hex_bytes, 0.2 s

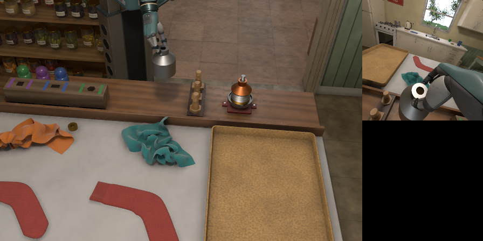R -64 868 1266, 40 91 -13, -32 0 -95, 23, tips 14 20 124, 15 70 125, 7 45 63. Base. Camera 1163, 0 70 72, 100 0 0

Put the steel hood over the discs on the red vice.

A65792920874804713EBD800800800800800800800800800800800800
